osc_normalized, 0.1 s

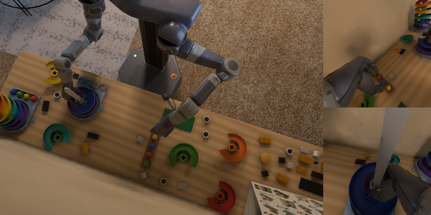R 497 -140 826, -3 47 -88, 100 1 -2, 19, tips 14 23 124, 15 70 125, 7 45 63, -10 43 56, -22 42 51. L 432 330 997, 2 -28 -96, -97 24 -8, 27, tips 15 -17 124, 15 -76 126, 7 -43 74, -10 -40 66, -21 -39 59. Base. Camera 579 442 2250, -19 -11 -98, -49 87 0

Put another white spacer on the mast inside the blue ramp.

[0.000, 0.000, 0.000, 0.000, 0.000, 0.000, 0.57, 0.001, -0.029, -0.001, -0.001, 0.029, 0.000, 0.000, 0.000, 0.000, 0.000, 0.000, 0.000, 0.000, 0.000, 0.000, 0.000, 0.000, 0.000, 0.000, 0.000, 0.000, 0.43, 0.000, 0.000, 0.000, 0.000, 0.000, 0.000, 0.000, 0.000, 0.000, 0.000, 0.000, 0.000, 0.000, 0.000, 0.000, 0.000, 0.000, 0.000]
